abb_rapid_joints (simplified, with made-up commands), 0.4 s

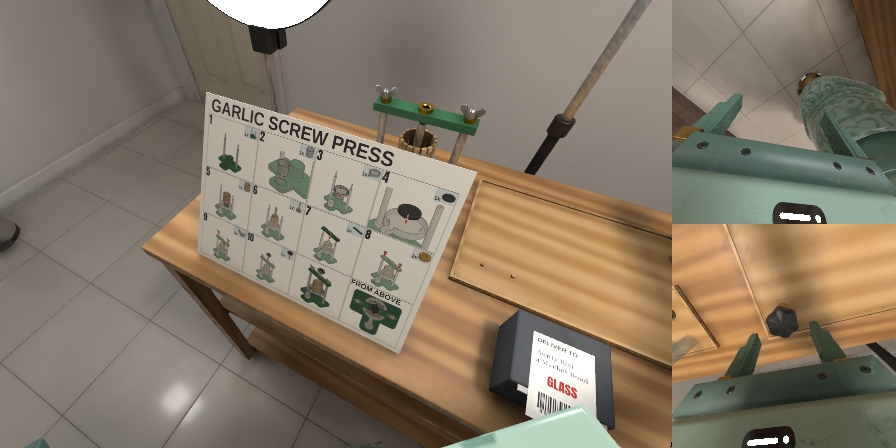R joints 88 97 -83 66 125 -103 -136, 311 -727 931, 0 -1 -100, 67 74 0, 68. L joints -34 31 7 125 56 -95 41, 192 362 656, 0 0 -100, 0 -100 0, 110. Torso joints 274. Base. Camera 166 -18 1303, 61 -14 -78, -23 -97 0
T_ROB_R: MoveAbsJ [87.6,96.7,-82.6,66.4,125.5,-103.2,-135.7], v10, fine, tool0;
T_ROB_R: g_MoveTo 68.4;
T_ROB_L: MoveAbsJ [-34.5,31.5,7.2,124.6,56.1,-94.6,40.9], v10, fine, tool0;
T_ROB_L: g_MoveTo 110.0;
Set_torso [274.3];
Set_base [0.0,0.0,0.0];

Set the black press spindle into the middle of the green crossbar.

T_ROB_R: MoveAbsJ [87.5,96.5,-82.7,65.4,125.5,-103.2,-137.5], v10, fine, tool0;
Set_base [0.0,-0.1,0.0];
